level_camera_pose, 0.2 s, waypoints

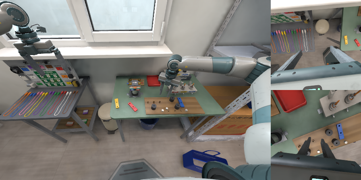R 219 503 460, 0 100 1, 87 0 -49, 45. L -460 296 437, 0 100 0, 99 0 12, 128. Base. Camera 589, 0 71 71, 100 0 0
R555626365500600501587500451045 L385574359500600500599500512128 B500500500

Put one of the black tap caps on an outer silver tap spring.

R541630353500600500587500451045
